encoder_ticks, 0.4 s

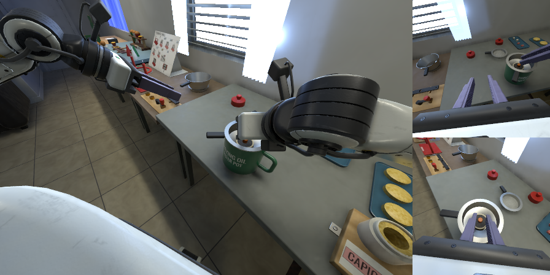R joints 88 19 -75 121 -127 93 73, 465 38 141, 63 28 -73, 41 -91 0, 26. L joints 78 94 -54 129 -81 55 9, 461 284 217, 69 -41 -60, -51 -86 0, 39. Torso joints 259. Base. Camera 145 33 411, 65 29 -70, 40 -91 0
3047,2259,1198,3427,609,3102,2876,26,2931,3113,1438,3521,1121,2677,2154,39,259,0,0,2048

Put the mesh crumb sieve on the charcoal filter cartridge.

3053,2324,1254,3359,668,3004,2700,66,2928,3114,1435,3522,1119,2673,2154,39,261,0,0,2048
